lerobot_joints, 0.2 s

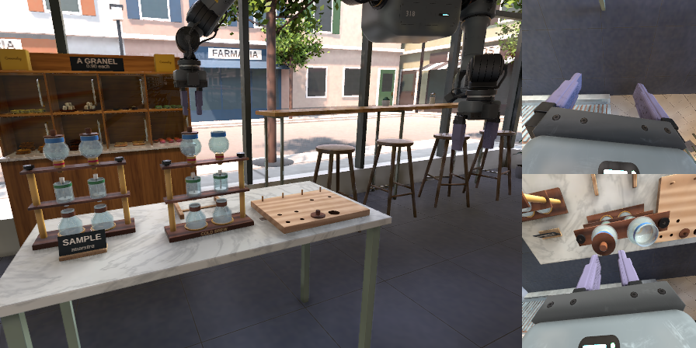R joints -10 108 -75 70 -5 38 78, 94 -826 1135, 0 -1 -100, -23 97 -1, 34. L joints 9 -7 -39 89 -2 -101 41, 389 -50 1032, 0 0 -100, 0 100 0, 94. Torso joints 689. Base. Camera 1110 -818 1181, -95 20 -25, 21 98 -2
{"right_j1.pos": -10.3, "right_j2.pos": 108.4, "right_j3.pos": -74.8, "right_j4.pos": 69.7, "right_j5.pos": -5.3, "right_j6.pos": 37.8, "right_j7.pos": 78.1, "right_grip.pos": 36, "left_j1.pos": 8.5, "left_j2.pos": -7.4, "left_j3.pos": -39.2, "left_j4.pos": 89.3, "left_j5.pos": -1.6, "left_j6.pos": -100.6, "left_j7.pos": 41.4, "left_grip.pos": 100, "t1.pos": 688.9, "forward.pos": 0.0, "left.pos": 0.0, "turn_left.pos": 0.0}

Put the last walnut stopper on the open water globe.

{"right_j1.pos": -12.0, "right_j2.pos": 111.5, "right_j3.pos": -72.8, "right_j4.pos": 79.8, "right_j5.pos": -4.8, "right_j6.pos": 31.0, "right_j7.pos": 80.4, "right_grip.pos": 36, "left_j1.pos": 8.5, "left_j2.pos": -7.4, "left_j3.pos": -39.2, "left_j4.pos": 89.3, "left_j5.pos": -1.6, "left_j6.pos": -100.6, "left_j7.pos": 41.4, "left_grip.pos": 100, "t1.pos": 688.8, "forward.pos": 0.1, "left.pos": 0.0, "turn_left.pos": 0.0}
